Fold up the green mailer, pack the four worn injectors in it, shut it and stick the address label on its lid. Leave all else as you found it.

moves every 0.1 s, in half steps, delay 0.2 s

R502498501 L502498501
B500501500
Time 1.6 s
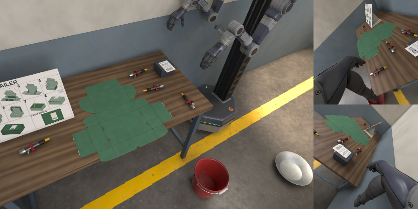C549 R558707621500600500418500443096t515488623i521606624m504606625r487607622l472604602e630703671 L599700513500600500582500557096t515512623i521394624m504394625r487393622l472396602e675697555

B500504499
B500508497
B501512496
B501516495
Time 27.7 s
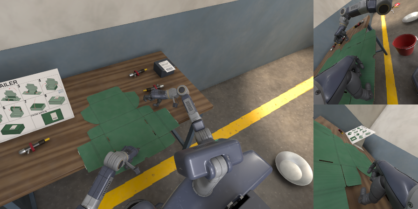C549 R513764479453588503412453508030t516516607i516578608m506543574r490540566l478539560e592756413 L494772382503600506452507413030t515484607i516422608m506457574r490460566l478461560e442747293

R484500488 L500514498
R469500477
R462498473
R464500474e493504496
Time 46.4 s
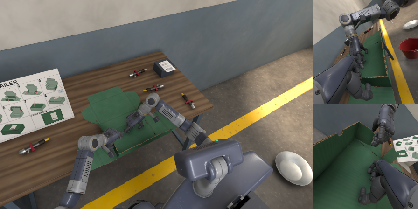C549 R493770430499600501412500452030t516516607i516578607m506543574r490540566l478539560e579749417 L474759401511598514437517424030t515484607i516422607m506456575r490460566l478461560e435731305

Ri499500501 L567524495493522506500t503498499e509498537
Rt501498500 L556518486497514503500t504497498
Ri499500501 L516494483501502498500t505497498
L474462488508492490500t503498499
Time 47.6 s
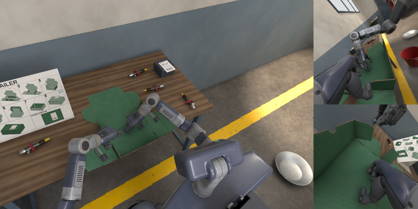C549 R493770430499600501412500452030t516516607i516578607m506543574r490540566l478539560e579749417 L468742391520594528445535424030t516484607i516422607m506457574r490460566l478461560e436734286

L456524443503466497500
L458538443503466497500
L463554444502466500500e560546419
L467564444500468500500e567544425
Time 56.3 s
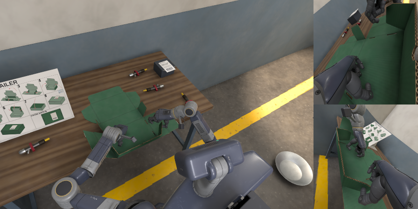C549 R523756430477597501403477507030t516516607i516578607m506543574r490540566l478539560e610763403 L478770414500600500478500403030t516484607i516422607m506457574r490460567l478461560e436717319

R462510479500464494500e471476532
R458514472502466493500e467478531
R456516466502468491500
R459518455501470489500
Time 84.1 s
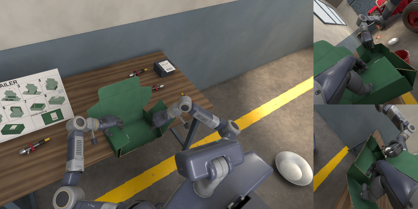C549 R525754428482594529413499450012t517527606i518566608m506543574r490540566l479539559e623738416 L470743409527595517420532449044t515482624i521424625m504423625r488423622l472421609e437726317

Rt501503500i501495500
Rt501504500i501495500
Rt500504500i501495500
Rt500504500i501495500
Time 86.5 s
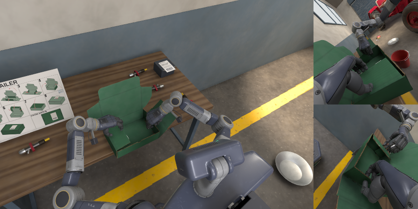C549 R518759431491599514413499450000t518536606i520550607m506546566r490541557l478541552e613735421 L470743409527595517420532449044t515483623i521424625m504423625r488423622l472421609e437726317

L496512499496502507500t496521499i500493500m500493500r500492500l501496500
Rm500499498r499501499 L496506499489506519500t496522499l501496500
L496510499484506527500i500496500m500496500l500497500
L493516496485506529500t496508499l500497500
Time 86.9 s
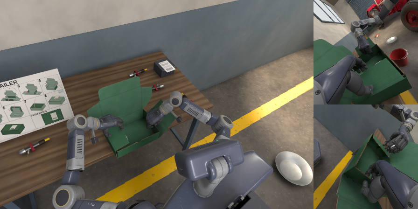C549 R518759431491599514413499450000t518536606i520550607m506546564r490542556l478542551e613735421 L469743409520597512417523449064t515497623i521418625m504418625r488417622l473417609e437722319

L494520493490504519500t498497500e501476512
L494522493t499492501
L492526494504500493500t500488501l500499500
L493530496510498481500t501487500
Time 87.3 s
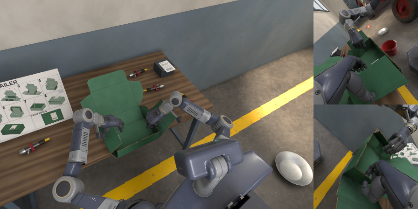C549 R518759431491599514413499450000t518536606i520550607m506545563r490542556l478542551e613735421 L467746408505600504414506450072t513503622i521416626m504416625r488416622l473414609e437716322

L498530499510498481500t501487500
Lt501486500
Lt501486500
Lt502486500
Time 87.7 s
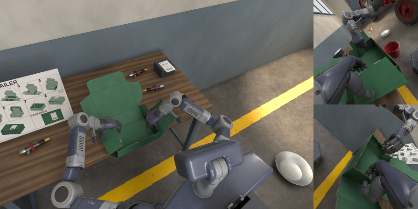C549 R518759430491599514414499450000t518536606i520550607m506545563r490542556l478542551e613735421 L465747407511599508415514448070t513501624i521416626m504416625r488416622l473413609e437719319

Lt502485500
Lt502483500
Lt502482500
Lt502481500
L509534502502502491500t502486501i500508500m500508500r500508500l500509500
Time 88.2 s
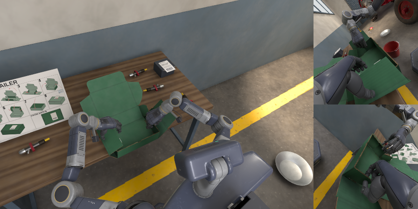C549 R518759430491599514413499450000t518536606i520550607m506545563r490542556l478542551e613735421 L465747407510599507415513449070t513501624i521416626m504416625r488416622l473413609e437719319

L509548502501502496500t502484501i500511500m500512500r500512500l500512500
L511558501500502498500t502485501i500512500m500512500r500512500l500511500
Rt504510495r500501500 L506544499498502500500t502486501i500506500m500505500r500505500l500504500
L503532495496504507500t501487500i500504500m500503500r500503500l500503500
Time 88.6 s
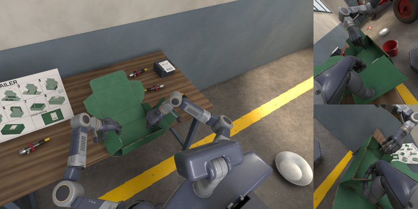C549 R519760431491599514413499450000t514534607i520551608m506545563r490542556l478542551e614735421 L466754407508600505414510449056t514498624i521426626m504427625r488426622l473424609e437722320

L501530496493504512500e504494509
L503526495492504517500t501495500i500503499r500506500l500507500e503484514
Rt507511494 L503522497489504521500t502492500i500504499m500501499r500506500e505476519
L506518499486504524500
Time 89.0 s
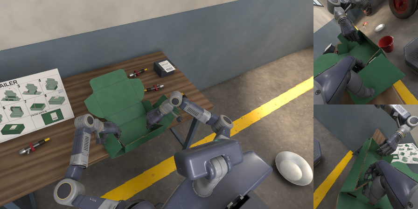C549 R519759431491599514414499450000t513534607i520551608m506545563r490543556l478542551e614735421 L465760406497600499413497451052t514496624i521430625m504429625r488430622l472428609e438720322

L504512499487502522500
L504506499492502517500t501492501
L503502497496500507500
hold
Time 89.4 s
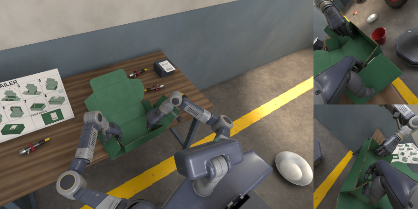C549 R519759431491599514414499450000t514534607i520551608m506545563r490543556l478542551e614735421 L464763406480598490414478454050t515496624i521433625m504430624r488434622l472432609e440715327

hold
Rt506508495i500495497
R497498497t502503499i500498499 L503494497t501494500i500495501m500496501r499495500l500495501
R497496497t500499500i500501500 L506476499t501496500i500487501m500489501r499485500l500487501
R497490497t500498500i500502500 L507454502t501497500i500481501m500484501r500485500l500483500
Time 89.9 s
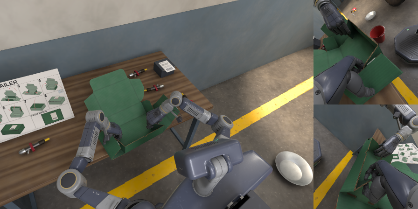C549 R519759431491599514414499450000t513534607i520551608m506545563r490543556l478542551e614735421 L465762406480597489414477454050t514496624i521433625m504429625r488434622l472432610e440714327

R497466497t500496500i500504501 L507442502503498495500i500485500m500487500r500484500l500484499
R494442500t500495500i500505500 L504440501506496490500t501497500
R466446513492500494500t502490499i499515500m500499505r500498503l501498503e452452529 L500444500510494483500t500497500e491490488
R436464525485500489500t500485500i497521499m500498507r500497504l500499503e416448534 L498446500514490476500t500499500e486498479
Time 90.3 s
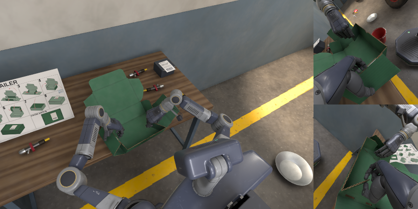C549 R518752431491599514413499450005t513530608i520554609m506545563r490543556l478542551e612731423 L466751407483598491414481452065t515494624i521414626m504414625r487415622l472412609e440710328

R419500531482500488500t501486502i497520499m500498507r500498507l500499504e401466525 L492446502518488473500
R421536531483500490500t501493500i497512499m500500506l500499502e404490512 L492446502516490473500
R451570519490500494500m500500504r500499503l501497504e442516500 L496450501513492478500
R484590508t501501498m500500503r500500502l501498503 L498458500512492482500
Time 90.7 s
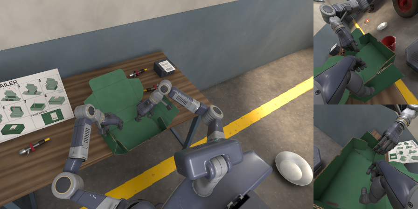C549 R502752437499600501414500450030t514515608i517576607m506543571r490540562l478541555e592724428 L466739408503600502417504445065t515493624i521413626m504413625r487413622l472411609e437711322

R501580504r500500502l501499504 L502476500508496490500
R502560501t501500500m500500501r500500502l500500502
R502542500r500500502
R501530498
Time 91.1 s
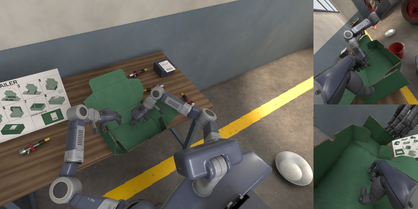C549 R500768439500600500414500450029t516516607i516578607m506543574r490540565l479539559e590732426 L466733409511599508419514443065t515493624i521413626m504413625r487413622l472411609e437712320

R501520498
hold
R500520498498498499500
hold
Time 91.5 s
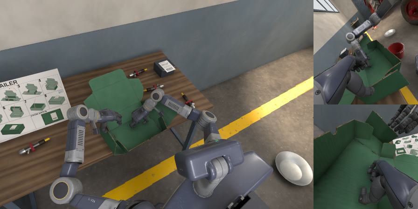C549 R500770439500600501413500450029t516517607i516578607m506543574r490540566l478538559e590733426 L466733409511599508419514443065t515493624i521413626m504413625r487413622l472411609e437712321

hold
Ri500501501
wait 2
L498500500
Rt500498500
Rt500498501
hold
Ri499501502
R501504498 L503488503t500491500i500508500m500508500r500508500l500507500
R501478498 L510466508498498500500t500496500i500501500m500501500r500505500l500505500
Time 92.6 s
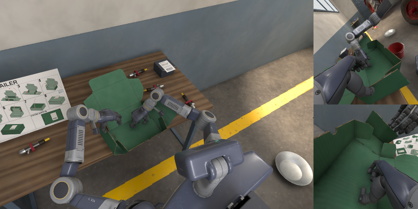C549 R500770439500600501414500449029t516516607i516577607m506543574r490540566l478538559e590732426 L466733409511599508419514443065t515493624i521413626m504413625r487413622l472411609e437712321

R502442500i499502501e498468509 L530462519497496505500t501483499i500508500m500504500r500505500l500504499
R504410501500500502500t500501499i500500499e497450513 L562478533494492510500t500496500m500505500r500505500l500502499
R511404512503500503500e499452511 L576508540492490510500t500497500i500505500m500505500l500504500
R518414528506498507500e502460508 L573538541494492508500t499502500i500503500m500505500
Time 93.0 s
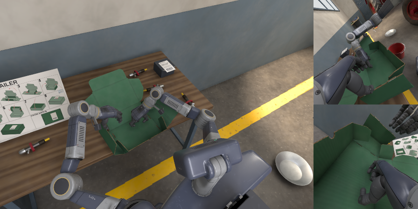C549 R499762439500600500414500449031t516515608i516579609m506543574r490540566l478538559e590726428 L470728413509599506420511440050t516483624i521419626m504417625r487419622l472417609e439706326

R523426548509498510500e506464507 L559562538496494507500t500490498i500506499m500502499
R528438561511496512500e511470503 L549576531497496505500t501478496i499512498m500504499
R531452571511496512500e505474503 L542580526499496502500t500502500i500499500m500501500
R532466576510494508500e495468503 L539582523499496502500i500496501
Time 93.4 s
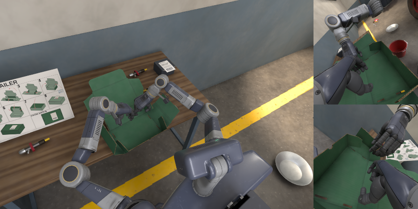C549 R504744448494600505414498448030t516516607i516578608m506543574r490540566l478538559e592718429 L484738422502600501423502436039t515478623i521426625m504423625r487423622l472421609e444709335

R528486575507494502500 L531582517499498502500
R519508565503496495500 L519580510i500498500e511532512
R511516543502496493500 L509566504e507530504
R504508515 L502546500e504524501
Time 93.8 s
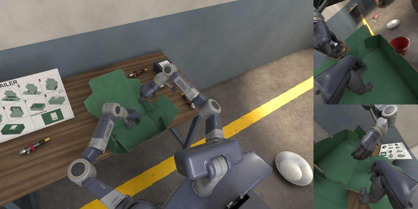C549 R510738465489599510417497445030t516516607i516578608m506543574r490540566l478538559e588712430 L492756427500600500425500434043t515482624i521424626m504424625r487423622l472421609e448716339

R502500500 L501530498e504520501
L501524498e504518501
L500520498
L499520496499500502500
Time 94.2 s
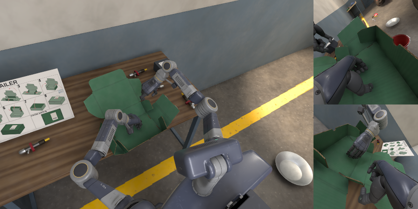C549 R511740469491599511418499443030t516516607i516578608m506543574r490540566l478538559e587711430 L493765427501600500425501434044t515483624i521424625m504424625r487423622l472421609e448720339

Lt500499501
Li500498501
Lt501498501
R500512500498500499500t501508500i501492500
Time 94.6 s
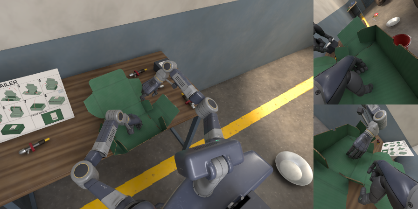C549 R511740469492599511418499443030t516516607i516578608m506543574r490540566l478538559e586711430 L493765427500600500425500434044t515484624i521425625m504424625r487423622l472421609e449720339

R499534502t501512500i501489500 Li500497500
R499550502495500497500t501510500i501491500
R499554502495500495500t500503498i501496498m500500499r500500499l501501499 Lt501498500
R498542500t499495500i500497500m500500501r500501500l501501500
